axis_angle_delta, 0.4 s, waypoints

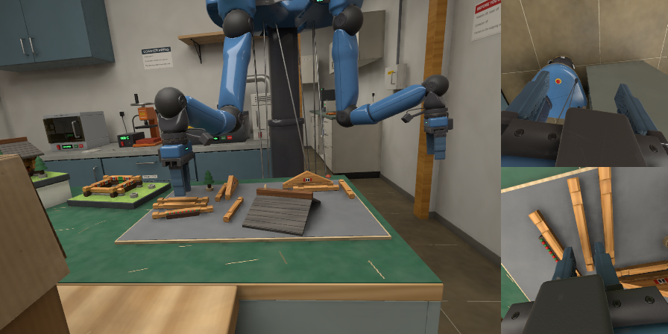R 485 -434 62, 0 0 -100, -97 23 0, 29. L 352 405 57, 7 5 -100, 88 -47 4, 94. Base. Camera 1175 -317 271, -97 9 -23, 11 99 -7

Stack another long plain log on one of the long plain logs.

right position: -0.5 -1.4 -3.4; rotation: 0.01 0.04 -1.00 0.4; gripper: 1.8
left position: 0.0 0.0 0.0
base: 0.0 0.0 0.0
